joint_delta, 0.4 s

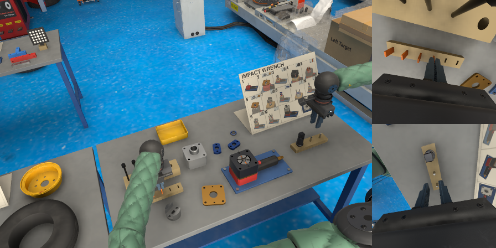R joints 78 60 -85 132 -98 90 -7, 564 -230 134, 0 0 -100, 98 -19 0, 24. L joints 66 68 -75 106 79 -84 26, 717 465 59, 1 0 -100, -19 -98 0, 2. Torso joints 660. Camera 3 675 1035, 66 -33 -67, -52 -85 -9

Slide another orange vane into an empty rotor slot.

L516504514512515472499498
